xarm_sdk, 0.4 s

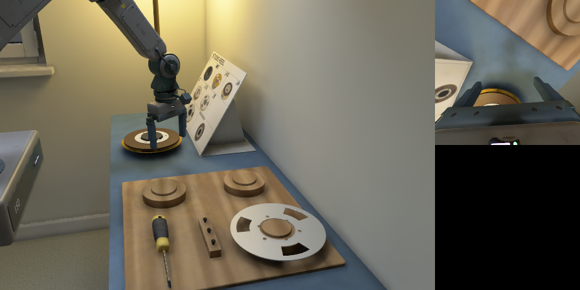R 498 328 886, 0 1 -100, -80 -60 -1, 110. Base. Camera 379 -727 1320, 23 89 -40, 97 -25 0
arm.set_servo_cartesian([498.4, 328.0, 886.3, -179.5, 0.3, -53.3])
arm.set_gripper_position(850)
base.move(0.0, 0.0, 0.0)

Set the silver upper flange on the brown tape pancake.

arm.set_servo_cartesian([543.6, 220.3, 886.2, -179.7, 0.1, -46.8])
arm.set_gripper_position(840)
